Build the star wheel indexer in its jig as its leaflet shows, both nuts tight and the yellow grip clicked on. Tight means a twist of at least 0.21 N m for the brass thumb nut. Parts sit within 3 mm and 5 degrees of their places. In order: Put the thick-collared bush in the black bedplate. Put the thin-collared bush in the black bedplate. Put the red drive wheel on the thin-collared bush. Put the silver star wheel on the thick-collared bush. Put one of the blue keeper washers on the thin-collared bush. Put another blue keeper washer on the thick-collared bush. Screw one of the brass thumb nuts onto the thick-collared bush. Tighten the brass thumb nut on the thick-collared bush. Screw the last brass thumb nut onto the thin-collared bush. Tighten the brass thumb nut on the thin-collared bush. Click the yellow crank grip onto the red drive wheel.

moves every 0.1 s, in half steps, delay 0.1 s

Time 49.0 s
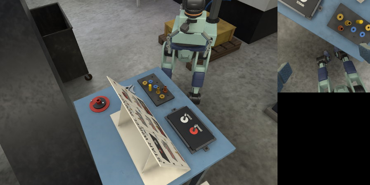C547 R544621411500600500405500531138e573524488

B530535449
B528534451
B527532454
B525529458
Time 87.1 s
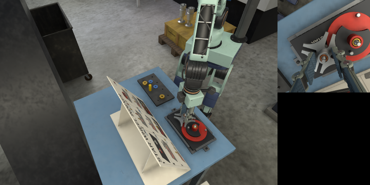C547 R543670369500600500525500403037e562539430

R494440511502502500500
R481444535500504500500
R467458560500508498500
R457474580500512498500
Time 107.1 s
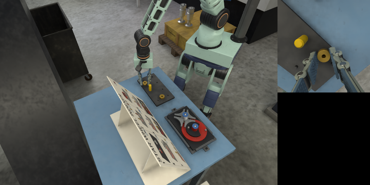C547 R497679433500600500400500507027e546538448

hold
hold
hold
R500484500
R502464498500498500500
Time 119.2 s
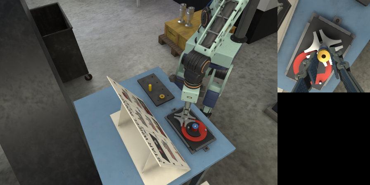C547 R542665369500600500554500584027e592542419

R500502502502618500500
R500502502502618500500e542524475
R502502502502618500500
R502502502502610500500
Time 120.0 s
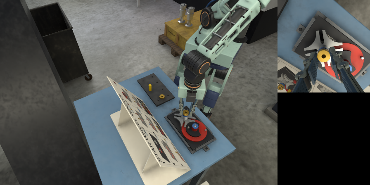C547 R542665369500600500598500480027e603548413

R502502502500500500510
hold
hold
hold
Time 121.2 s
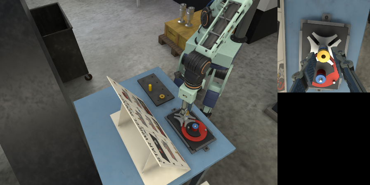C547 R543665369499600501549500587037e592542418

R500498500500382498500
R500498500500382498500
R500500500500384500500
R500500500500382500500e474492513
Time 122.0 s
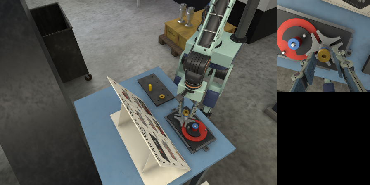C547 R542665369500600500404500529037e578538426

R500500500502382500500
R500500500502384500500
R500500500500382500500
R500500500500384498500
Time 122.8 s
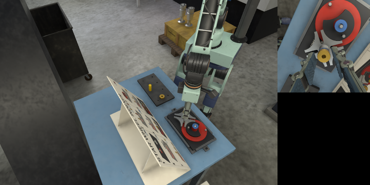C547 R543665369500600500481500402037e567537430

R500500500500392500463
R500500500500434500500
R500500500500476500500
hold
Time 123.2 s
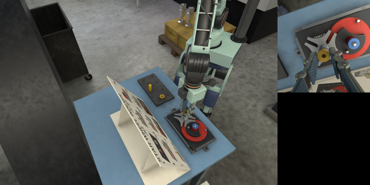C547 R542665369500600500543500410027e561538433

hold
hold
R500500502500508500500
R500500502500550500500
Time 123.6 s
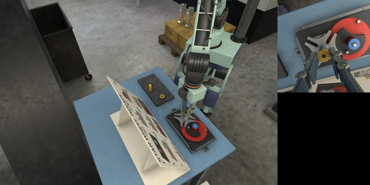C547 R542665369500600500541500409027e561537433

R500500502500594500500
R500500502500614500500
R500500500500618500500e533498483
R500500500500616500500
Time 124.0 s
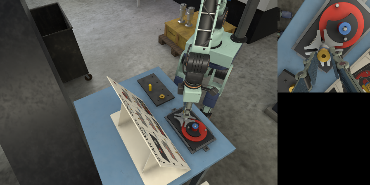C547 R542665369500600500465500406027e567537430

R500500500500618500500
R500500500500618500500
R500500500500618500500
R500500500500616500500
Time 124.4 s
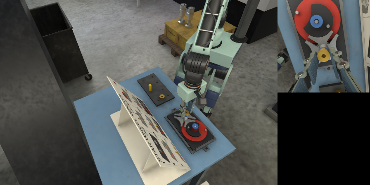C547 R542665369500600501409500459027e572537428

R500500500500616500500
R500500500500620500500e535504483
R500502500500618500500
R500502500500616502500
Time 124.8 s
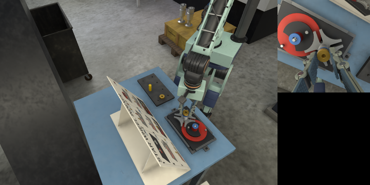C547 R543665369500600500416500555027e580538424

R500502500500618500500
R500502500500618500500
R500502500500618502500
R500502500500616502500
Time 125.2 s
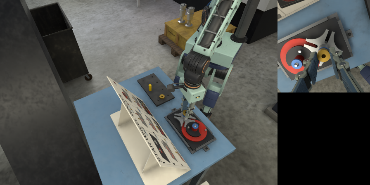C547 R543665369500600500490500600027e586540421

R500502500500616500500e539516480
R500502500500618500500
R500502502502618500500
R500502502502618500500
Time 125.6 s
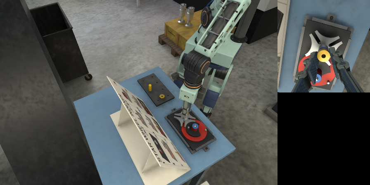C547 R542665369500600500572500570027e594543417

R500502502502616500500
R500502502502618500500
R500502502502610500500
R502502502502568500500
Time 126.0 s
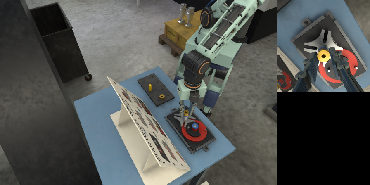C547 R542665369500600500600500491027e601547413

R502502502502524500500
hold
hold
R502502502502498500510
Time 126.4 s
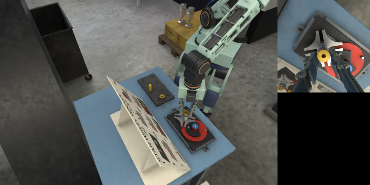C547 R542665369500600500598500480027e602548413

hold
hold
hold
R500500500500492500500
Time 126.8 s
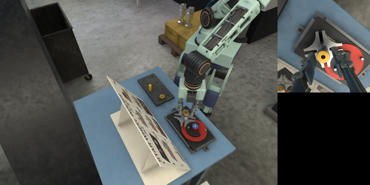C547 R543665369500600501598500480037e603549412

R500500500500450500500e489492508
R498500500500406500500
R498498500498386500500
R498498500498382500500
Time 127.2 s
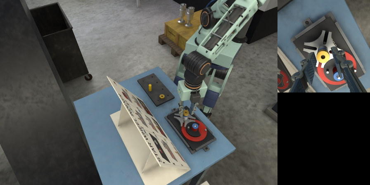C547 R542665369500600500592500539037e598545415

R500500500500384500500
R500500500500384500500
R500500500500382500500
R500498500500382500500e470488514
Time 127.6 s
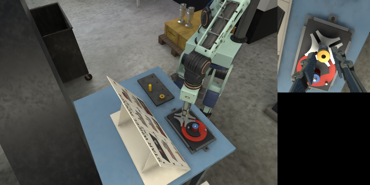C547 R543665369500600500528500596037e589541420

R500498500500384500500
R500500500500382500500
R498500500500384500500
R500500500502382500500
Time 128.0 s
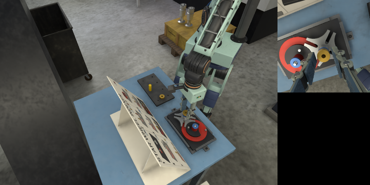C547 R542665369500600500444500583037e583539423

R500500500502382500500
R500500500500382500500
R500500500500384498500
R500500500500382498500
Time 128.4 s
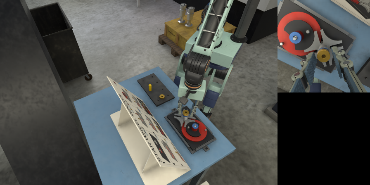C547 R543665369500600500400500507037e576537426

R498500500500384500500e478498511
R500500500500382500500
R502500500500382500500
R498500500500382500500
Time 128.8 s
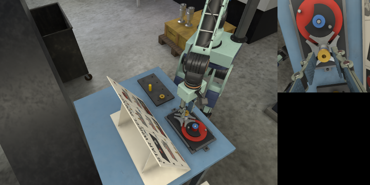C547 R543665369500600500432500427037e570537429

R498500500500384500500
R500500500500382500500
R500500500500382500500
R500500500500390500463
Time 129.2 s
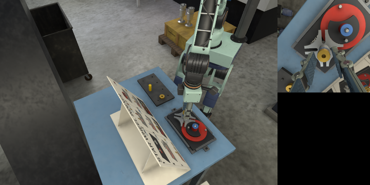C547 R543665369500600500514500401037e563537432

R500500500500432500500
R500500500500478500500
hold
R500500502500508500500
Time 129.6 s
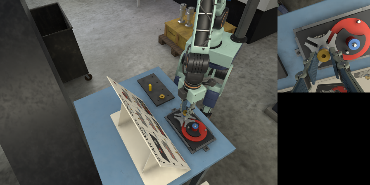C547 R542665369500600500543500410027e561538433

R500500502500550500500
R500500502500594500500
R500500502500614500500e533498483
R500500500500620500500
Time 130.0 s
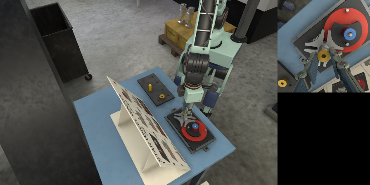C547 R542665369500600500498500400027e563537432

R500500500500620500500
R500500500500618500500
R500500500500616500500
R500500500500618500500
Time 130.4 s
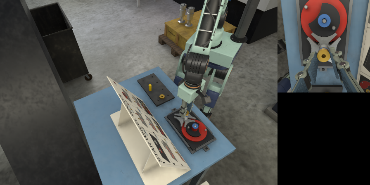C547 R542665369500600500414500449027e571537428

R500500500500618500500
R500500500500616500500e535504483
R500500500500618500500
R500500500500618500500
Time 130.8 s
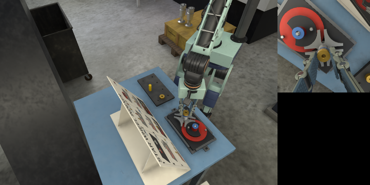C547 R543665369500600500406500535027e578538425

R500500500500618500500
R500500500500616500500
R500502500500616500500
R500502500500618500500
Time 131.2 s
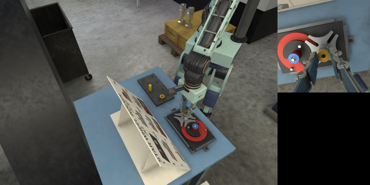C547 R543665369500600500468500595027e585539422

R500502500500618500500
R500502500500618500500e539516480
R500502500500618500500
R500502502502618500500
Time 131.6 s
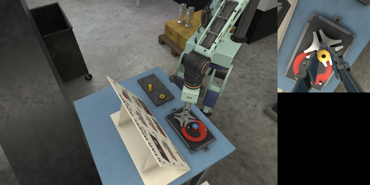C547 R542665369500600500554500584027e592542418

R500502502502616500500
R500502502502616500500
R500502502502616500500
R500502502502610500500e540528475
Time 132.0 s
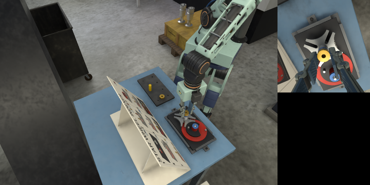C547 R542665369500600500599500511027e600546414

R502502502502568500500
R502502502502524500500
hold
hold
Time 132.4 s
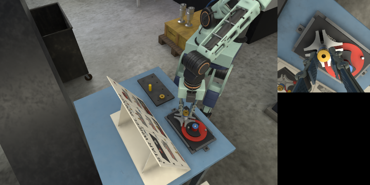C547 R542665369500600500598500480027e603549412

R502502502502498500510
hold
hold
hold
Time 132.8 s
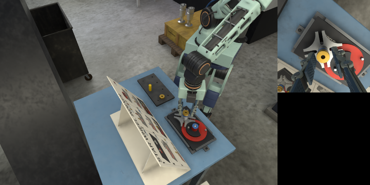C547 R543666369500600501598500480037e603549412

R498500500500490500500
R498500500500450500500
R500500500498406500500
R500498500498386500500
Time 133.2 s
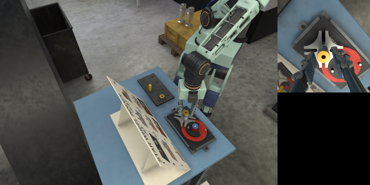C547 R543666369500600500599500517037e600547414

R500498500500382500500
R500500500500382500500
R500500500500382500500
R500500500500384500500
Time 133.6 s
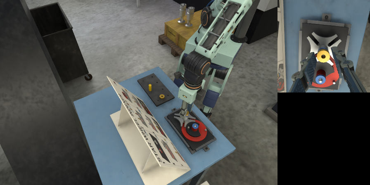C547 R542666369500600500549500587037e592542418

R500498500500382500500
R500500500500382500500e471490516
R500500500500382500500
R500500500500384500500
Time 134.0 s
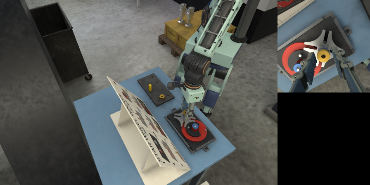C547 R543666369500600500462500593037e585539422

R498498500500384500500
R500500500502384500500
R500500500502382500500
R500500500500384498500
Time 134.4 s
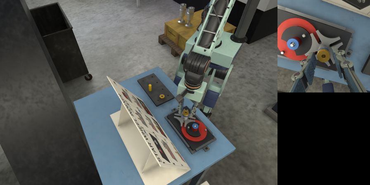C547 R543666369500600501404499529037e577538425

R500500500500382498500
R500500500500384500500e478498511
R500500500500384500500
R500500500500382500500
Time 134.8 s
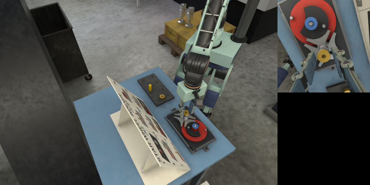C547 R543666369500600500417500444037e571537428

R498500500500384500500
R498500500500384500500
R500500500500382500500
R500500500500382500500
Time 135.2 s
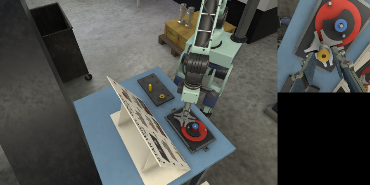C547 R542666369500600500492500400037e565537431

R500500500500392500463
R500500500500432500500
R500500500500476500500
hold
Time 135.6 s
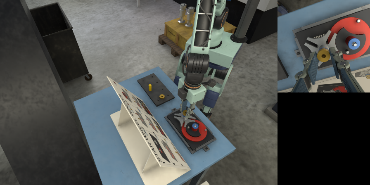C547 R542665369500600500543500410027e561538433

hold
hold
R500500502500510500500
R500500502500550500500
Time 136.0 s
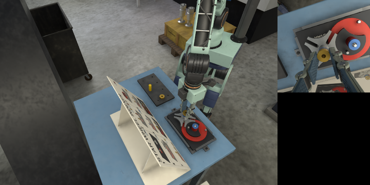C547 R542665369500600500541500409027e561538433

R500500502500592500500e530496486
R500500502500614500500
R500500500500620500500
R500500500500616500500
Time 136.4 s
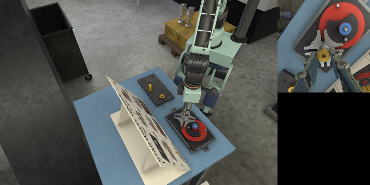C547 R542666369500600500464500407027e567537430

R500500500500616500500
R500500500500616500500
R500500500500616500500
R500500500500616500500
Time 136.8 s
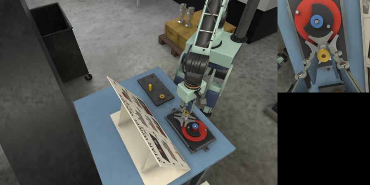C547 R542666369500600500405500468027e573537428

R500500500500616500500e535504483
R500500500500616500500
R500500500500618500500
R500502500500618500500
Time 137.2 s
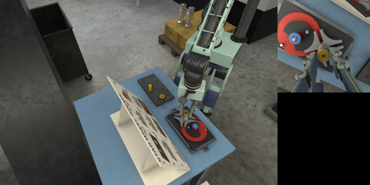C547 R543666369500600500415500553027e580538424

R500502500500616500500
R500502500500616500500
R500502500500616500500
R500502500500616500500
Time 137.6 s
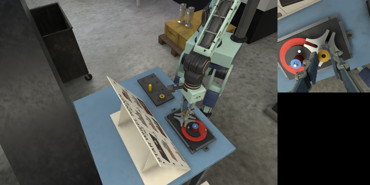C547 R543666369500600500476500597027e585539422

R500502500500616500500e539516480
R500502500500616500500
R500502502502616500500
R500502502502620500500
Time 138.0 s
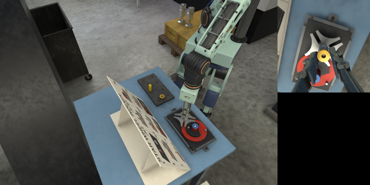C547 R542666369500600500568500574027e594543417

R502502502500616500500
R502502502500606502500
R502500500502592500500
R502500500502570498500
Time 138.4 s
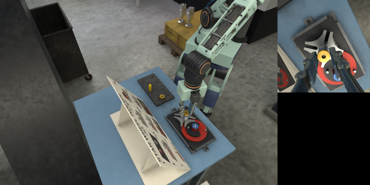C547 R542666369500600500600500504028e601547413

R502502502500550500500
R502502502500528500500
hold
hold
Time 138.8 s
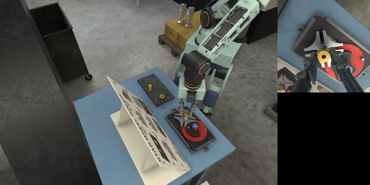C547 R542666369500600500598500480027e602549412

R502500500500500500512
hold
hold
hold
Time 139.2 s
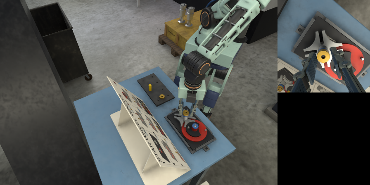C547 R543666369500600500598500480039e603549412

hold
hold
R498486500500500500503e507498503
R498470502500498500500
R494462509500486500500
